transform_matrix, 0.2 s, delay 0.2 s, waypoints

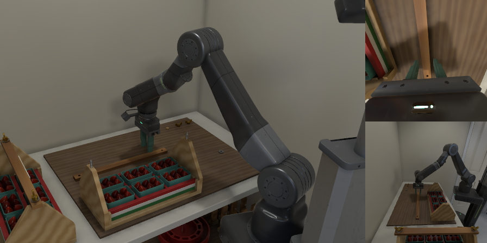R 599 260 61, 0 0 -100, 95 30 0, 38. Base. Camera -676 552 834, 85 -29 -45, -29 -95 5
matrix: -0.302 0.953 -0.002 0.599 0.953 0.302 0.000 0.260 0.001 -0.002 -1.000 0.061; gripper: 0.038
base: 0.000 0.000 0.000

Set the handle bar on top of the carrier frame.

matrix: -0.302 0.953 0.001 0.598 0.953 0.302 0.003 0.260 0.002 0.002 -1.000 0.061
